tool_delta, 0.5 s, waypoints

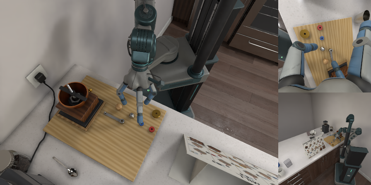R -9 659 340, -8 92 -38, -99 -12 -7, 70, tips 0 -42 158, 124 0 138, 0 46 158, -124 0 138. Base. Camera 1699, 0 87 50, 100 -1 0

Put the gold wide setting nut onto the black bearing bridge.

R494427544510478504480t500508499i500500500m500489499r500500500 B500500500
